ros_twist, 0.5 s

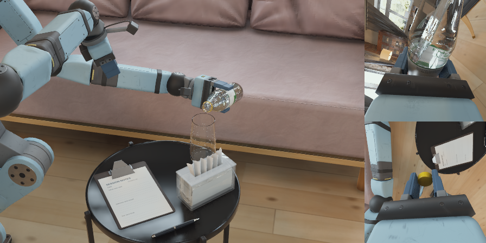R 525 140 853, 26 22 -94, 49 -87 -7, 30. L 811 346 666, 96 -29 0, -8 -26 -96, 61. Camera 986 -1052 1563, -18 80 -57, 98 22 0

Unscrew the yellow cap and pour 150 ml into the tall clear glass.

right_twist: {linear: {x: 0.000, y: 0.000, z: 0.000}, angular: {x: 0.00, y: 0.00, z: 0.00}}
right_gripper: {position: 0.000}
left_twist: {linear: {x: 0.002, y: 0.004, z: 0.028}, angular: {x: 0.27, y: -0.08, z: 0.00}}
left_gripper: {position: 0.051}
